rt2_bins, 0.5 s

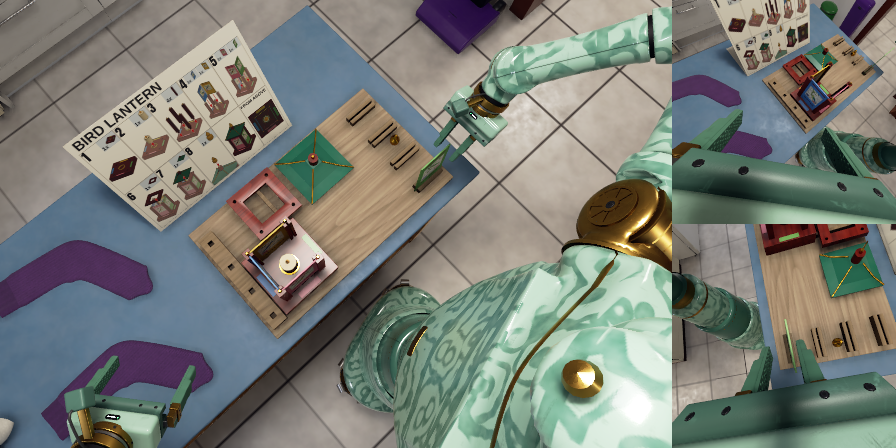R 278 -376 1053, 13 49 -86, 97 -25 0, 34. L 479 265 1217, 28 -57 -78, -90 -44 0, 110. Base. Camera 278 56 1938, 12 -19 -98, -84 -54 0

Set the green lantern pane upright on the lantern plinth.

0 128 128 119 127 129 128 176 128 128 128 128 128 128 0 128 128 128
